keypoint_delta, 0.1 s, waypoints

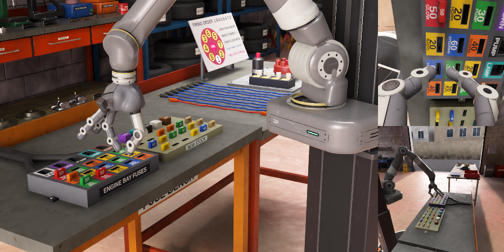R -182 493 1455, -5 100 3, -84 -6 54, 16, tips 0 -21 176, 30 122 160, 0 19 178, -30 121 160. Base. Camera 563, 0 29 96, 100 2 0

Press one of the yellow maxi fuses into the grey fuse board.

R549500580505501499497500504t500500500i500502498m500500500r500503498 B500500500
